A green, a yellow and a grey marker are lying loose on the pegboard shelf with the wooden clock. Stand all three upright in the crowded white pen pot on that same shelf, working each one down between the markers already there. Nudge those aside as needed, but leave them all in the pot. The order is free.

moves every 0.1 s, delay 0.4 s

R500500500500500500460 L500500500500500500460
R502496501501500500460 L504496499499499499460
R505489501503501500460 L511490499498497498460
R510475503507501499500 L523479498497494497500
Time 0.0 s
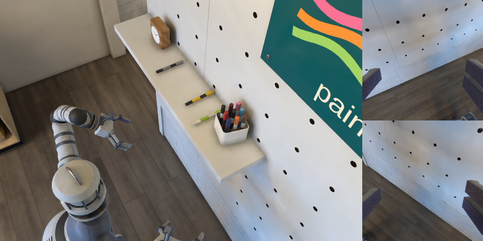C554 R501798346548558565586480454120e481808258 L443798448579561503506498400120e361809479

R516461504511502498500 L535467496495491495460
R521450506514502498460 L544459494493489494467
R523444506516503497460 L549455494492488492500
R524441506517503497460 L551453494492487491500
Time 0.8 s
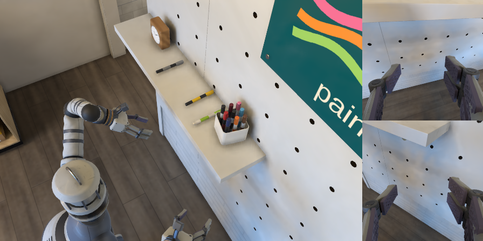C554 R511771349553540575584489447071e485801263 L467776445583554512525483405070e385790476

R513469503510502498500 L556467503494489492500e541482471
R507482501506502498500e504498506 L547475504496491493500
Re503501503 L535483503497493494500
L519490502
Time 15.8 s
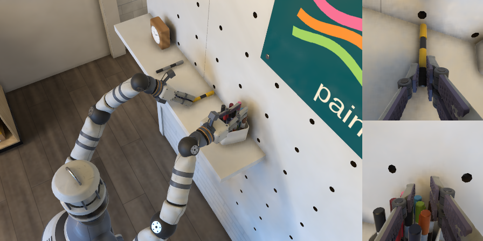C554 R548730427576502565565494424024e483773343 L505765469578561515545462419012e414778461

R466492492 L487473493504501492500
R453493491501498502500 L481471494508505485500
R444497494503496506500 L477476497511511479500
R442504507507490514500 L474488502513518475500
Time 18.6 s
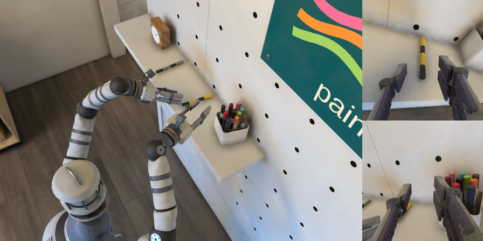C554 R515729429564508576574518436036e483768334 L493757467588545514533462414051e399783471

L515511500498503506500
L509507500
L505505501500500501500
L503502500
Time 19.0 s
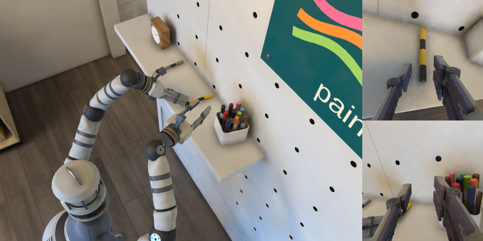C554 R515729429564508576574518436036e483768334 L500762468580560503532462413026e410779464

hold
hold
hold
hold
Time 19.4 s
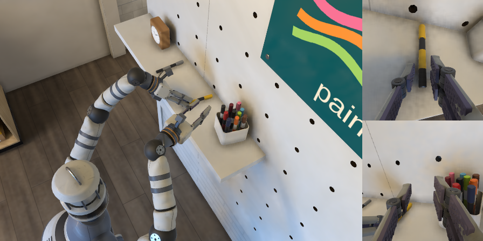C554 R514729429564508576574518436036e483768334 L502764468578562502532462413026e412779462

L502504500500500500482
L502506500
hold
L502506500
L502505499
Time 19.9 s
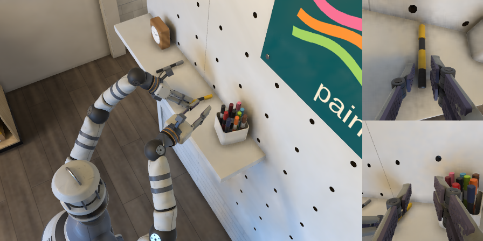C554 R515729429564508576574518436036e483768334 L502764467578562502532462413026e412779463

hold
hold
R495502505502498503500 L500501499
R489504511505495507500 L498496498500500500500
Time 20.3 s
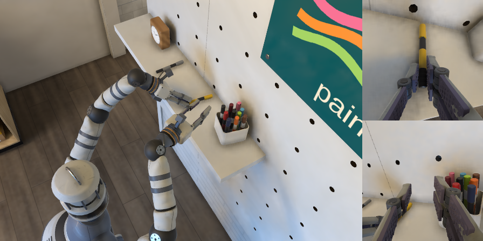C554 R515729429564508576574518436036e483768334 L502765468579562502532462413012e412779463

R479507522509489514500 L493486495501500497500
R470510531512485520500 L488475494503500493500
R465512536513483523500 L483471495506503486500
R466512535513483523500 L480474497509508479500
R474509528511486518500 L477486502511513474500
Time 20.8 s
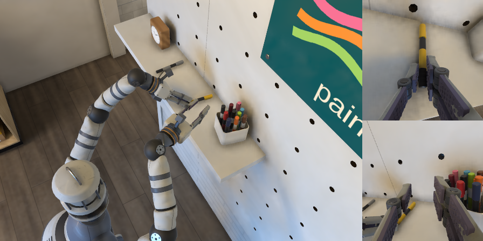C554 R512730432560508580576526440036e483769336 L502764467579562502532462413012e411779463

R483506519508490512500 L476497505512518472500
R492503509504495506500 L475504507513520472500
L475506507513521473500
L475507506513520474500
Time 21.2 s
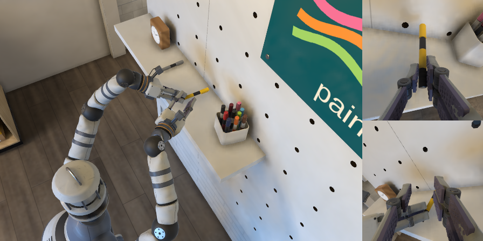C554 R499734446538508592574558465036e485774342 L495753465591542502519465408012e399784472

L477506507512518475500
L482504506509513481500
L489502505506509487500e490514502
L495501502
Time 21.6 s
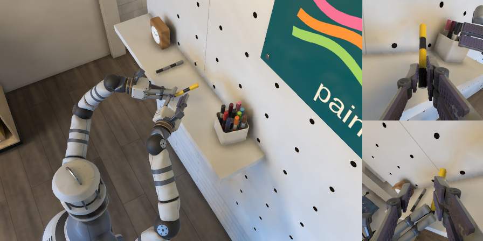C554 R495735449532505595571565473036e486776343 L485755468598507481483482403012e384805482

hold
hold
R500501500
hold
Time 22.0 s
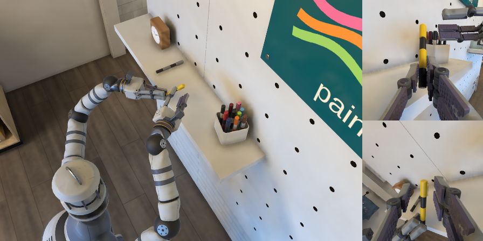C554 R496735449532505595571565472036e486776343 L479756470593487465465499406012e379812483

hold
hold
R501500503
R502500506
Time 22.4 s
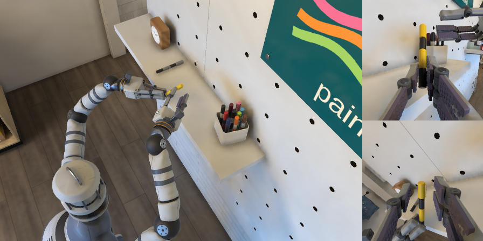C554 R495735449532505595571565473036e486776343 L478756470593486465464499407012e378812483

R503501512
R504501517
R505500520500500499500
R505500520
R504500515
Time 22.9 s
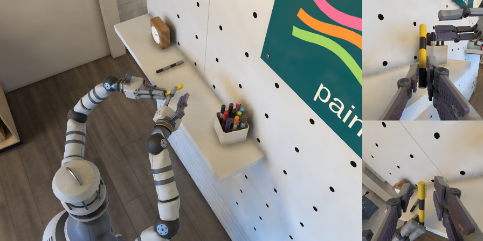C554 R496736451532506595571565472036e485776346 L478756470593486465464499407012e379812483

R502500509
R501500504
hold
hold
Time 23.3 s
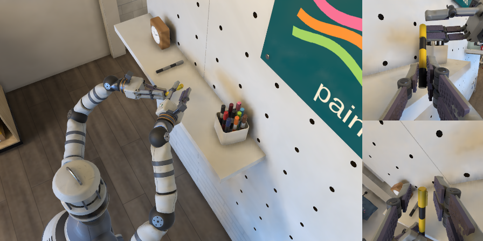C554 R498736458531506595572564472036e479776353 L478756470593486465464499407012e379812483

hold
R501499499
hold
R501499499
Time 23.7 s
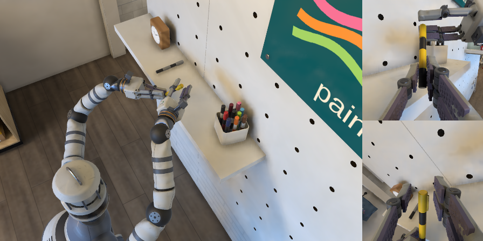C554 R498736460532505595572564472036e478776354 L478756470593486465464499407012e379812483

hold
hold
hold
R500500500500500500471
hold
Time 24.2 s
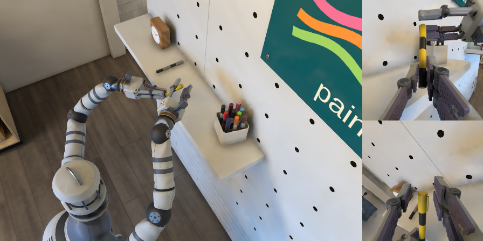C554 R499736460532505595572564472036e479776354 L478756470593486465464499407012e379812483

hold
hold
hold
hold
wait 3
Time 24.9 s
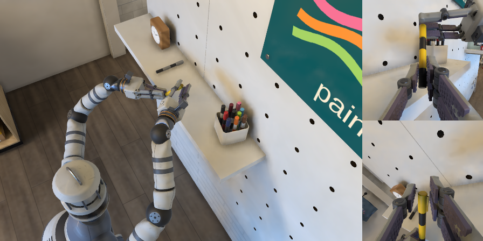C554 R499736460532505595572564472013e479776354 L478756470593486465464499407012e378812483

hold
L501501500500500500524
hold
hold
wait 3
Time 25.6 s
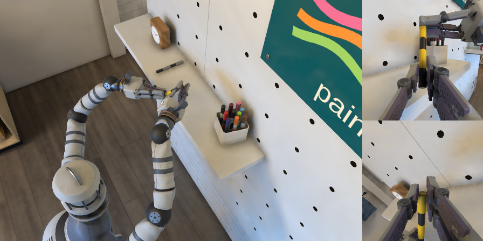C554 R499736460532505595572563472012e479776354 L478756470592486465464499407012e378812483

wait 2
R504496499 L494500502500500500514
R508490496500500499500 L488502505500499500500
R513482490499503495500 L481503517497495504500
R517474483497507488500 L478503529493490510500
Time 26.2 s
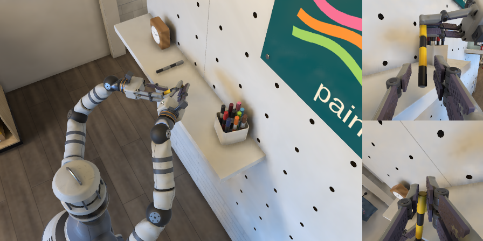C554 R499736460532505595572564472012e479776354 L479756470593486465464499407036e379812483

R518469475495512480500 L480501542488483516500
R517467469494516473500 L485501550485478521500
R516467467493518470500 L490500553484475523500
R516468467493519469500 L491500555483473523500
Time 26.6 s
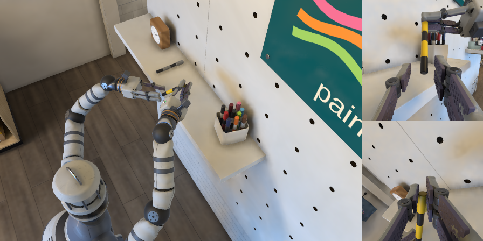C554 R503731457534505594574560470012e474773354 L473757474594489469469496405051e373812483

R513469468493518469500 L492500552484473522500
R512469468493518469500 L492500548485475521500
R512470469493517470500 L494499535488481517500
R511474472494516473500 L496499522492487511500
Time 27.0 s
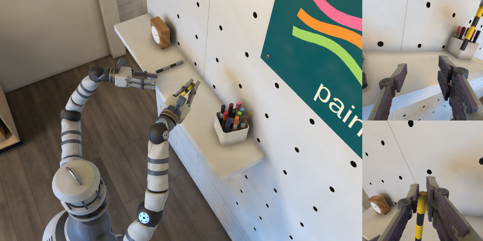C554 R509718445554497584582527449012e471767349 L468757494599513498502472404051e375803481

R508481479496512480500 L498500511497492506500
R505487486497508487500
R502493494
R500498498500501498500
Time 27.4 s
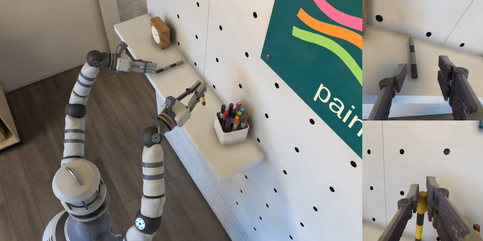C554 R514706432568479570570488429012e472764342 L465757511590540520537459416051e385790477

R500500500
hold
hold
R503501501 L504502501499501502475
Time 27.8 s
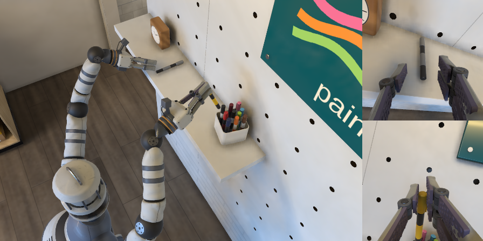C554 R516701427570471565559474424012e472763340 L464757513587543524542460419051e386789476

R507502502 L508506502498502504500
R514503504499500501500 L515511502496503508500
R518503505499499502500 L519514503495503511500
R520504505499499503500 L519514502496502509500
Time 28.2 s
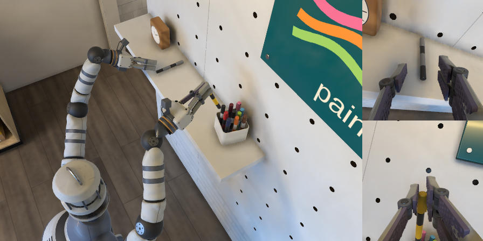C554 R516701427570470564559475424012e472763340 L464757513587543524542460419051e386788476

R519507504499499503500 L515511500
R516509504499500504500 L509508501
R512512504499499505500 L504504501500500501500
R511516503498499506500 L502502501
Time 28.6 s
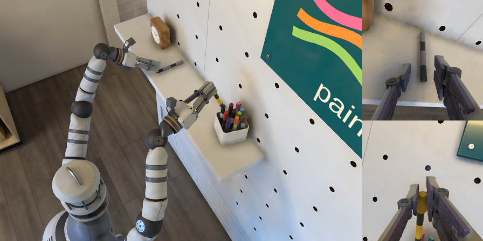C554 R522702429570472565560475424012e472765344 L470762514582554517543460419025e397782471

R513519502497499507500
R513521504497499509500
R513524504497499510500
R512527504497499510500
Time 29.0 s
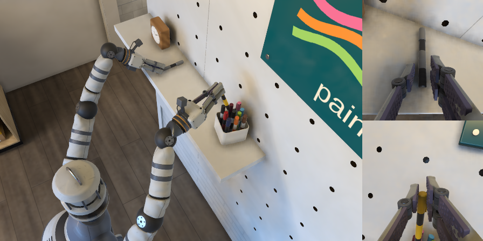C554 R528706430571478567563478425012e473767346 L473764514581556516544460419025e399782470

R512527503497499510500
R511526503497499510500
R509524502497499510500
R507520502497499508500
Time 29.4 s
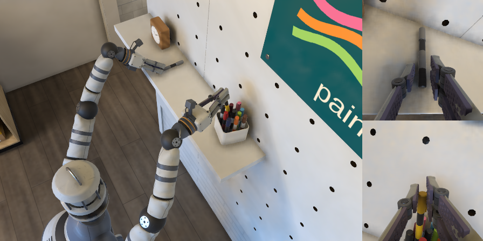C554 R533715431572489568566483427012e476769346 L474764514581557516544461419025e399782470

R506517502498500506500
R504512502499500504500
R503507501499500503500
R502503500
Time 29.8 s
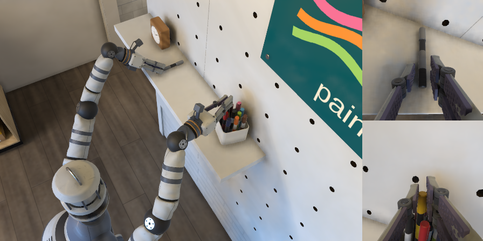C554 R537725432572501569569489429012e479771346 L474764514581557516544461419025e399782470

hold
hold
R500500501500500500512 L501504501500500500482
L501506500
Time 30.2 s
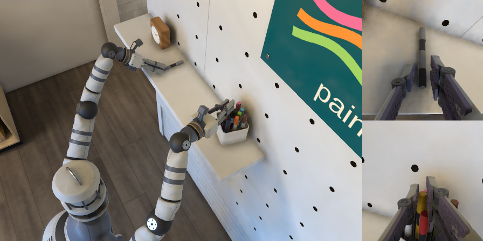C554 R538729432572506570570492429012e479771346 L474764514581557516544461419025e399782470

hold
hold
L502506500498500501500
hold
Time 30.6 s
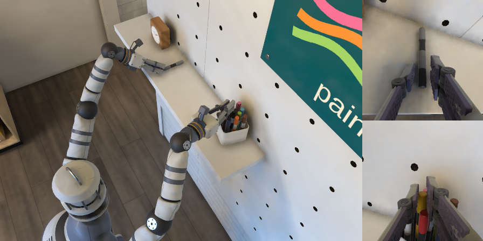C554 R538729432572507570570492429012e479771346 L474764514581556517544461419025e398783471

L502504500
hold
hold
hold
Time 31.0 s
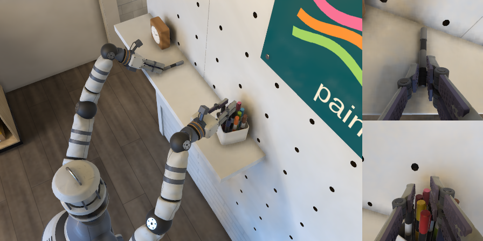C554 R538730433572507570570492429024e479771346 L474765514581556517544461419012e397784472

R498499499500500500512 L500501499
R494497498 L498497498
R484493495 L494486495502500498500
R473491494501500501500 L489474492504501493500
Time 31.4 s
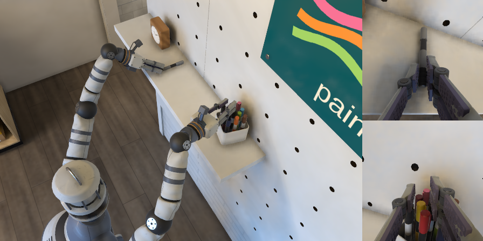C554 R538730433572507570570492429024e479771346 L473765514581556517544460420012e397784472

R461495498504496507500 L489470483508505486500
R455502506508492514500 L495474472511510480500
R456510515513488522500 L503486460513517477500
R459514522516486526500 L509497451513523476500
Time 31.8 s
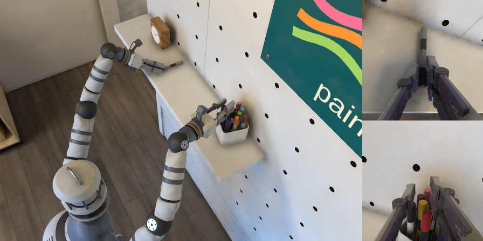C554 R534728431572506570570492429026e479769343 L472761513582554517543461419012e395782471

R462515525517485528500e512512505 L512504446514526476500
R463515526517484528500 L512505445514527476500e483541512
R464515525516484527500 L511505447514526477500
R468514523515486525500 L511506451513524479500
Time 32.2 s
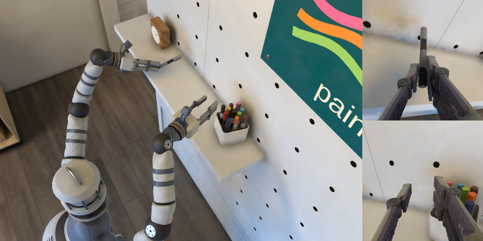C554 R517729435561510578577517438036e480769339 L471753501595528510520466408012e382796479

R476510517512489519500 L508504464509518484500e499516503
R484507511508493513500 L505503477506512489500e500509501
R493503505504496507500 L502501489503506494500
R497500502
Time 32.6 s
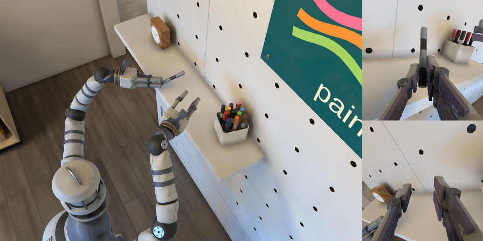C554 R502734445540508591573557462036e485774342 L475755479598497479479485403012e378810483

hold
hold
hold
R501501503
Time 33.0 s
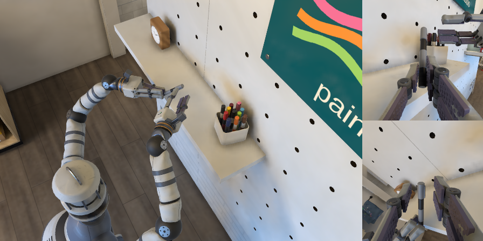C554 R496736449532505595565571475036e487776343 L477755470593486465464496407012e378812483

R502501506
R503501512
R504501517500500499500
R505501520
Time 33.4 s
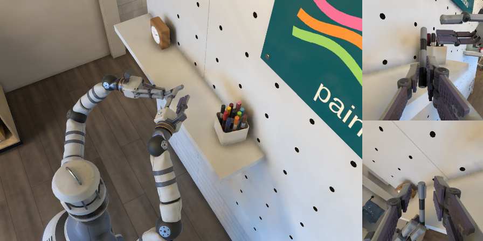C554 R496736449531505595565571475036e487777343 L477756470592486465464496407012e378812483

R505501519
R504500514
R502500509
R501500504
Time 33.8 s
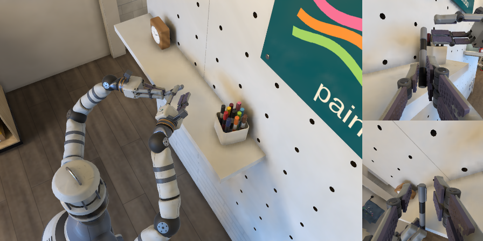C554 R498737454531505595566571475036e484777348 L477756470593486465464496407012e378812483

hold
hold
hold
R500500500500501500472
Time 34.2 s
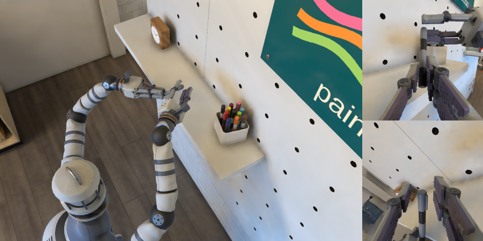C554 R499737459531505595566571475036e481777353 L477756470593486465464496407012e378812483

hold
hold
hold
hold
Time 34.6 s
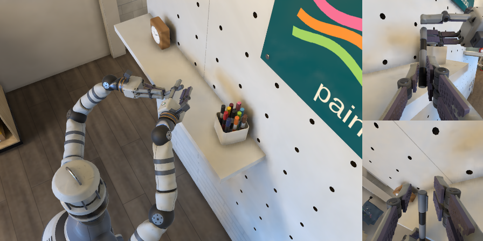C554 R499737459532505595566571475036e481777353 L477756470592486465464496407012e378812483

hold
hold
hold
hold
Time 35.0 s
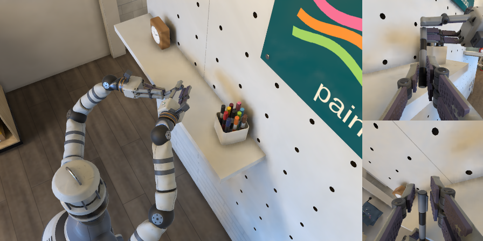C554 R499737459532505595566571474013e481777353 L477756470593486465464496407012e378812483

hold
L501500500500500500524
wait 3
L500501500
hold
L500500500
hold
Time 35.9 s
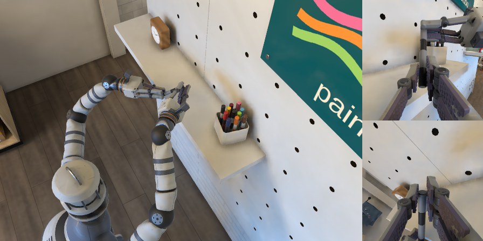C554 R499737459532505595566570474012e481777353 L477755471592486465464496407012e378812483

hold
hold
R504496499 L494501502
R509491496500500499500 L487502505
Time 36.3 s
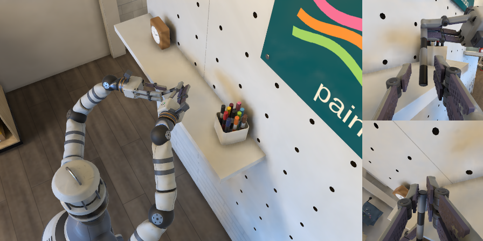C554 R499737460532505595566571474012e481777353 L477756471593486465464496407036e378812483

R515483489498503494500 L474504510
R520475481497507489500 L463505513
R520469472495511481500 L455506516
R520466465492515475500 L453507517
R520465460491518471500 L462505514
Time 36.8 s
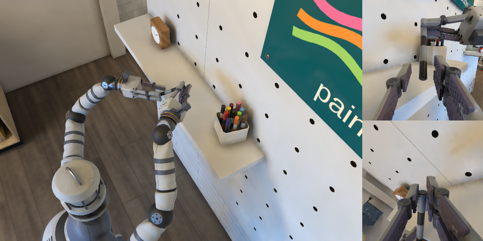C554 R502735458532505595567570474012e479776353 L474756472593486465464496407036e373814483

R518465460491519470500 L475503508
R518466460490519469500 L489502504
R517467460490519469500
R516468462491518470500
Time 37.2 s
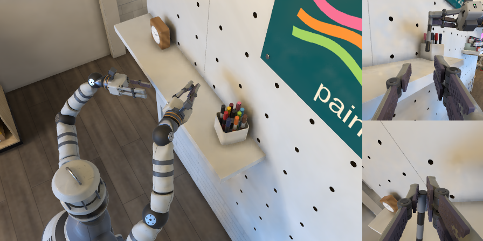C554 R510722447548502588578546457012e474769348 L456759479593486465464495407036e359816480

R515470465492516473500
R511477473494512480500 L500500500
R507486483496508487500
R503493492498504493500
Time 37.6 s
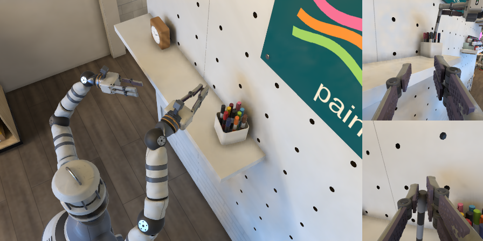C554 R516709430567488573574504433012e473764340 L452760480593486465464496407036e358817479

hold
hold
hold
R503501501
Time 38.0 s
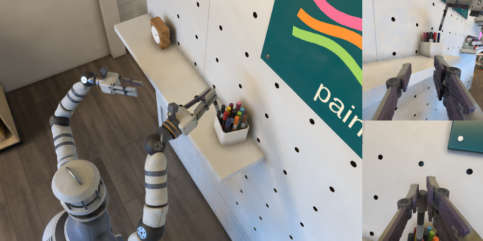C554 R520701420573476564561481423012e474763336 L452759480592486465464496407036e358817479

R507501502
R513502504500500501500
R517503505500500502500
R519505506499500503500
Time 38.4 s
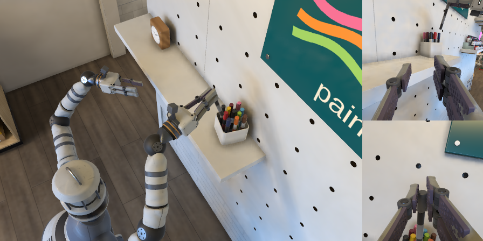C554 R521700420573475564560480423012e474763336 L452759480593486465464496407036e358817479

R519507505499500503500
R515510505499499503500
R512512503499499504500
R510516502499499505500
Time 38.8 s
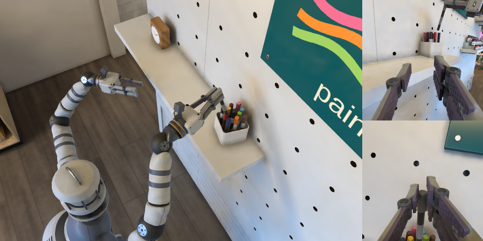C554 R527702422574477564561481423012e473764340 L452760480593486465464496407036e358817479

R510519502498499506500
R510522502498499507500 L500500500
R510525503498499508500
R510527503497500509500
